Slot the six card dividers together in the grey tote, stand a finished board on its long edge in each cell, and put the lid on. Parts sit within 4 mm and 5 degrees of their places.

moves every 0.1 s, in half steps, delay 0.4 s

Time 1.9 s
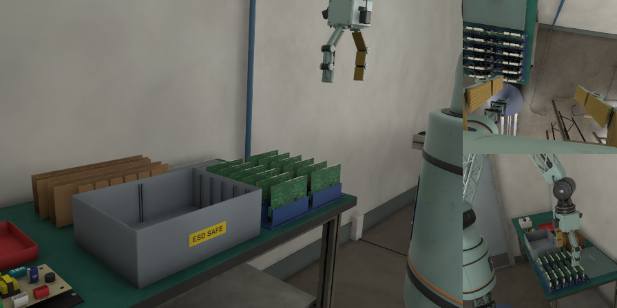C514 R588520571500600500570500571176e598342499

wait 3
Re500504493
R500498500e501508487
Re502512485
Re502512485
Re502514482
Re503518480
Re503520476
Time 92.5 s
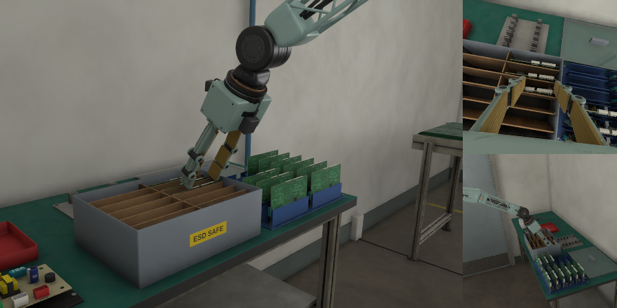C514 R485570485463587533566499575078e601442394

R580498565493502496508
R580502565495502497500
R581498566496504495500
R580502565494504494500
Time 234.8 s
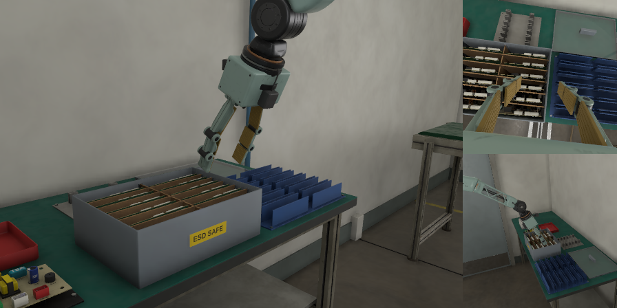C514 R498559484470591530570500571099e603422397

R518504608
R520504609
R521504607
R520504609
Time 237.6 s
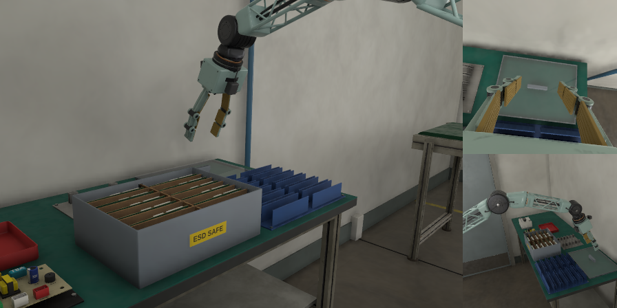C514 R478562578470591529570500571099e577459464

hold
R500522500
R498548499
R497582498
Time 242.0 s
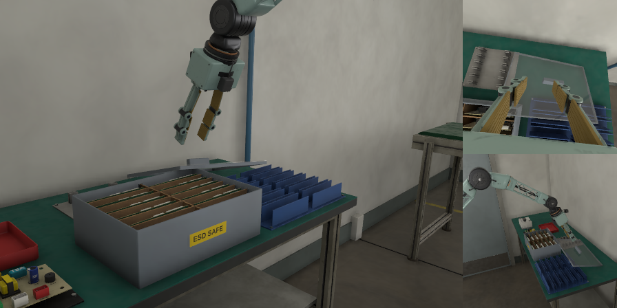C514 R475555532469590531570500571070e578424437

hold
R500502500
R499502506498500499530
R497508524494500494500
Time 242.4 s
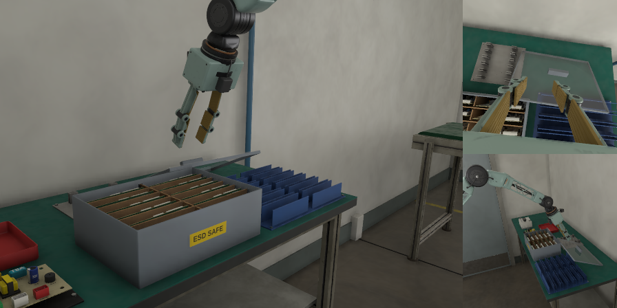C514 R474555525470590530570500571070e577421432

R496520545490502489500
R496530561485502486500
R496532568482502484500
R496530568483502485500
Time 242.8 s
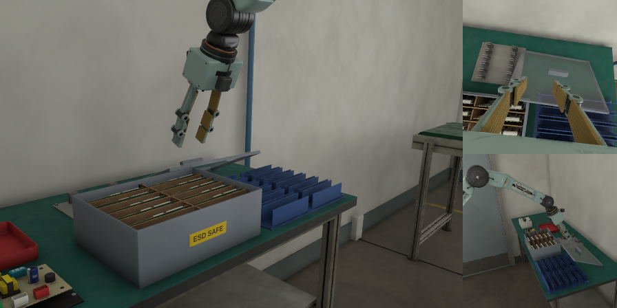C514 R474556526470591529570500571070e577421432

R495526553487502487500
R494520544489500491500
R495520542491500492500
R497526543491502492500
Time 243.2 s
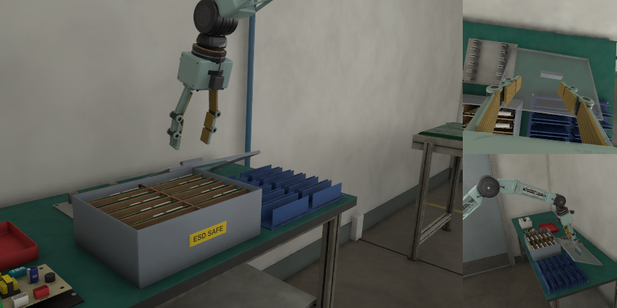C514 R474561538481596519571500570100e571437444

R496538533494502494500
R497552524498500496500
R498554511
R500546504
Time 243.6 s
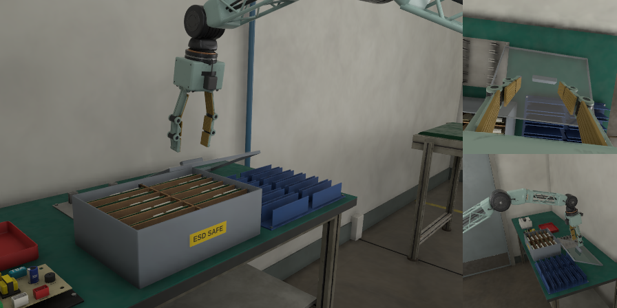C514 R473565547489599510571501570100e565460455

R499524502
R499508502
hold
R500498500500500500470
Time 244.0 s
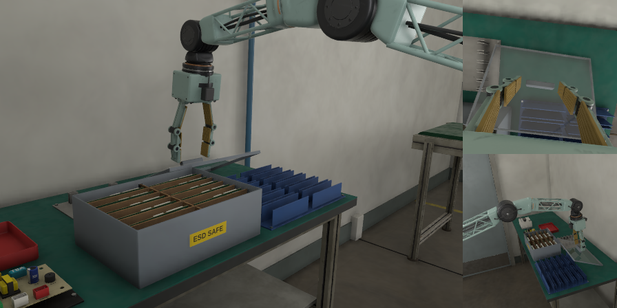C514 R472575551492599507572501570100e562478461

R500500500
hold
hold
hold
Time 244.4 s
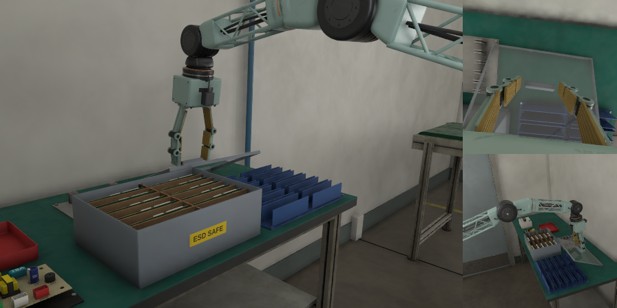C514 R472577551492599508572501570100e562478461

hold
hold
hold
R500480500
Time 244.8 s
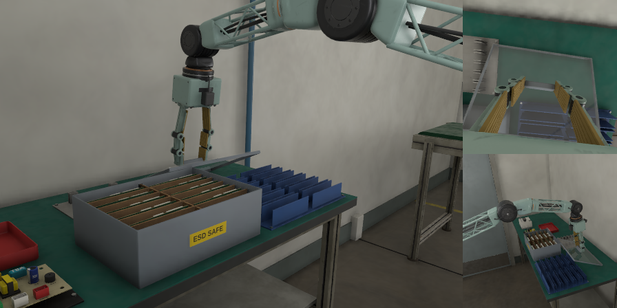C514 R472577551492599508572501570079e562479461

R501460498502500501500
R502448492506500506500
R501452487511500509500
R503458480513498513500
R504460474515498514500
R506464471517498518500
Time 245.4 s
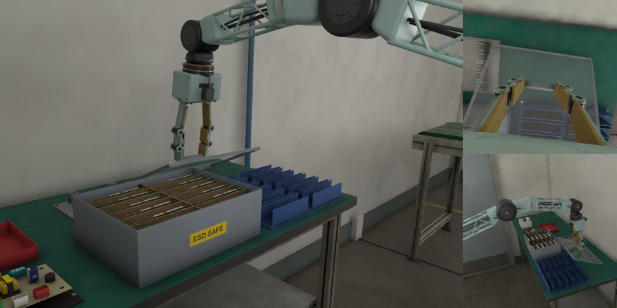C514 R472572551491599508572501570079e562476461

R508462465519498519500
R508460460521498520500
R508458449521498520500
R506462433518498516500
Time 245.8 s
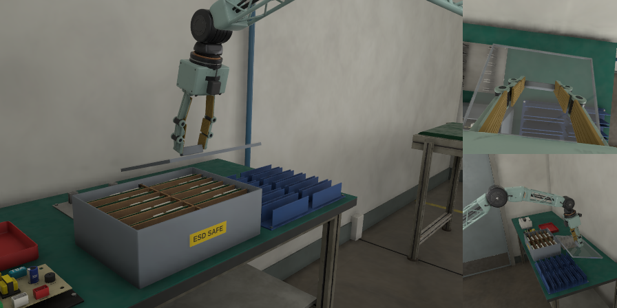C514 R473565548481596519571500570079e568453453

R503472415513498510500
R496484399
R493498393
R493500390
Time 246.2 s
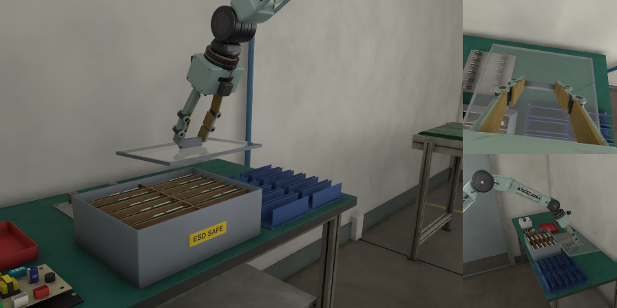C514 R474557539465587534570500572079e577428440

R494500391
R495500389
R493500390
R495502389
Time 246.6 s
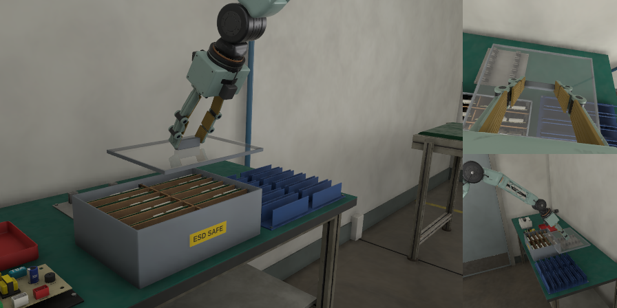C514 R474555518462584538570499572079e580415427

R494500391
R495502389
R495502389498498499500
R496502392
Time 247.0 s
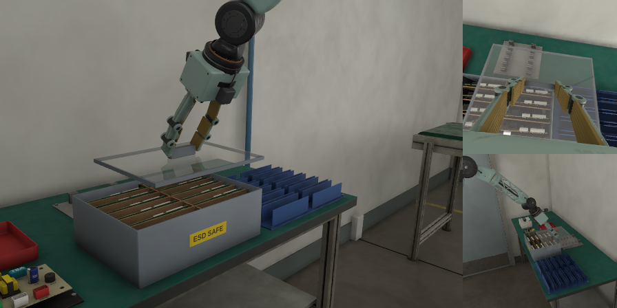C514 R472555495462584538570499572079e579408414

R495508408
R498518438
R500524465
R501516487
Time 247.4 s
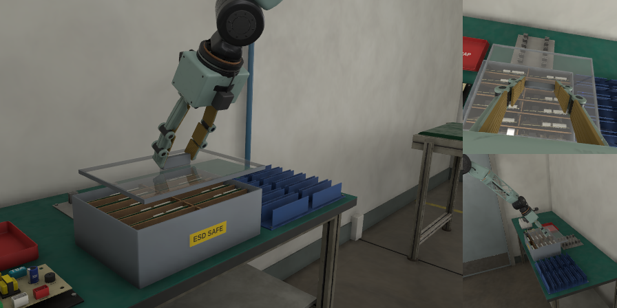C514 R471555472462584538569499572079e579402402

R502504497497500501500
hold
hold
R500508500
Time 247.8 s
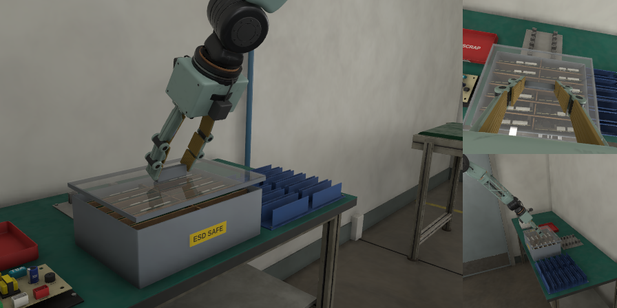C514 R471558461462585537569499572079e577401395

R500516500
R498522499
R500516500
R500514500
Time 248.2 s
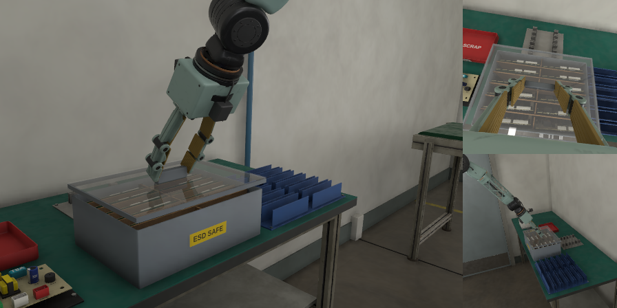C514 R471559461462585537569500572079e577401395

R500514500
R501512498
R500508500
hold
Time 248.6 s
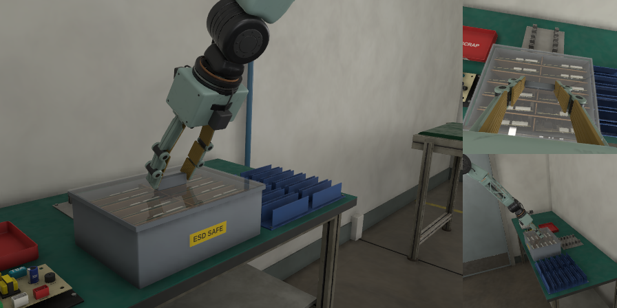C514 R471563461462585537569500572079e575403396

hold
hold
R500504500500500500513
hold
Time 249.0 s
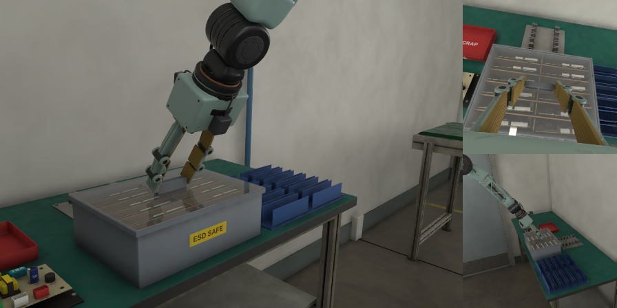C514 R471565461462585537569500572079e573404396

hold
hold
hold
hold
R500492500
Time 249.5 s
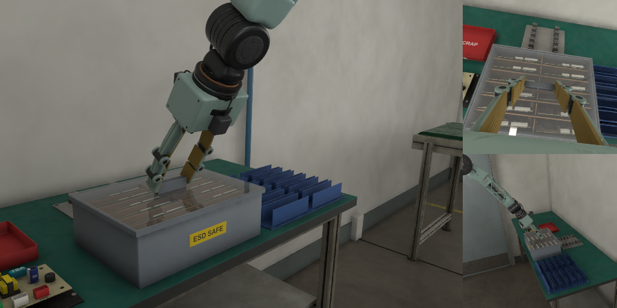C514 R471565461462585537569500572080e573404396

R500474500
R501450498
R504432498
R509420494
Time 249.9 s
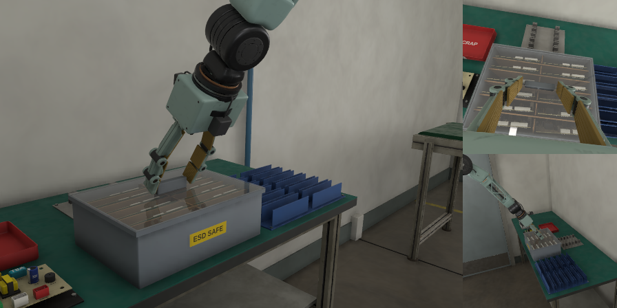C514 R471565461462585537569500572092e573405396

R516416486
R521416478
R527422472
R526436474
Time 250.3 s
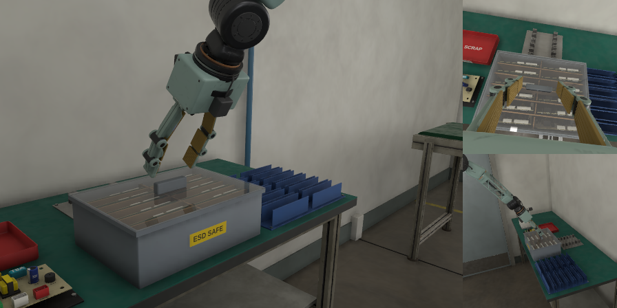C514 R471554461462584537569500572092e578400394

R521454480
R511474490
R504490498
hold
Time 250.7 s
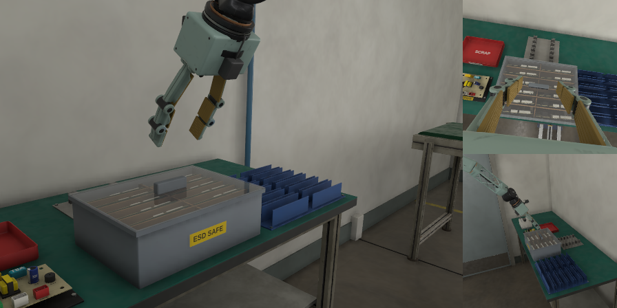C514 R476537456461584537569500572092e589391388

hold
R500500500
hold
hold
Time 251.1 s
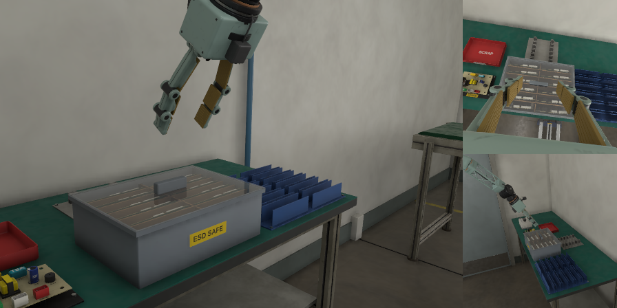C514 R478532454462585537569500572092e594387385

hold
hold
hold
hold
